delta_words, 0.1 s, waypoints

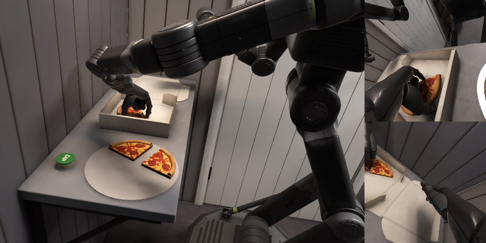R -1 327 1079, 0 100 0, -100 0 9, 0, tips 65 96 80, 23 80 105, 5 84 111, -13 78 106, -32 69 91. L -100 428 791, 1 100 1, -76 1 -65, 45, tips 15 -5 124, 15 -88 125, 6 -44 68, -10 -41 61, -21 -40 55. Base. Camera 1248, 6 47 88, 99 -12 0

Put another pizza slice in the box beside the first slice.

R near 1 tipaway 0t499500499i500501502r500500500l500501501 L left 2 down 4 away 3 cw 1 close 15t500497500i500504500m500500500r500501500l500501502 B500500500
